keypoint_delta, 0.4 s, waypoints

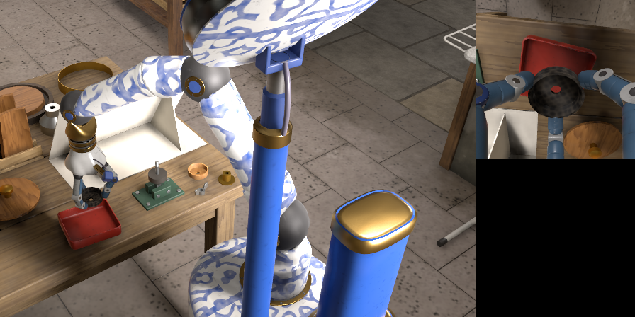R -306 1029 1134, 1 100 0, -97 1 -23, 50, tips 0 -32 146, 29 17 146, -30 17 146. Base. Camera 1968, 3 62 78, 100 -4 0

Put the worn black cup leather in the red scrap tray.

R479563515485501498515501502t500515495i481489493m519489493 B500500500
